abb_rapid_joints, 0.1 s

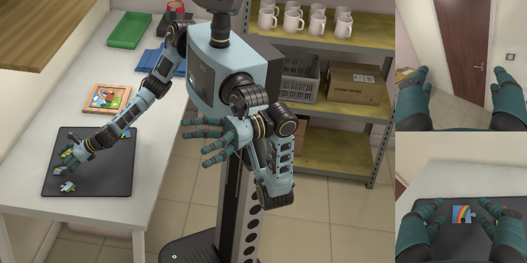R joints 9 22 -36 84 151 56 -13, 557 -257 58, 74 -33 -59, -41 -91 0, 59, tips 19 -38 131, 19 38 131, -19 38 131, -19 -38 131. L joints 3 44 74 132 -97 86 -100, 361 471 627, 99 -8 -7, -9 -99 -12, 112, tips 19 66 131, 19 -66 131, -19 -66 131, -19 66 131. Torso joints 833. Base. Camera 802 1316 1381, -37 -71 -60, -90 43 4
T_ROB_R: MoveAbsJ [9.1,22.3,-35.8,84.3,150.6,55.5,-12.7], vmax, fine, tool0;
T_ROB_R: g_MoveTo 59.3;
T_ROB_R: Set_thumb [18.6,-37.9,131.0];
T_ROB_R: Set_index [18.6,37.7,130.8];
T_ROB_R: Set_middle [-18.6,38.1,131.2];
T_ROB_R: Set_ring [-18.6,-38.3,131.4];
T_ROB_L: MoveAbsJ [3.4,44.4,73.6,132.1,-96.8,85.5,-100.0], vmax, fine, tool0;
T_ROB_L: g_MoveTo 111.7;
T_ROB_L: Set_thumb [18.6,66.1,131.0];
T_ROB_L: Set_index [18.6,-66.1,131.0];
T_ROB_L: Set_middle [-18.6,-66.1,131.0];
T_ROB_L: Set_ring [-18.6,66.1,131.0];
Set_torso [832.7];
Set_base [0.0,0.0,0.0];

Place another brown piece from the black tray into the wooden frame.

T_ROB_R: MoveAbsJ [9.4,22.0,-35.9,82.6,150.0,54.4,-11.9], vmax, fine, tool0;
T_ROB_R: g_MoveTo 56.3;
T_ROB_R: Set_thumb [18.6,-35.9,131.0];
T_ROB_R: Set_index [18.6,34.7,130.8];
T_ROB_R: Set_middle [-18.6,35.1,131.2];
T_ROB_R: Set_ring [-18.6,-35.3,131.4];
Set_base [0.0,-0.1,0.0];
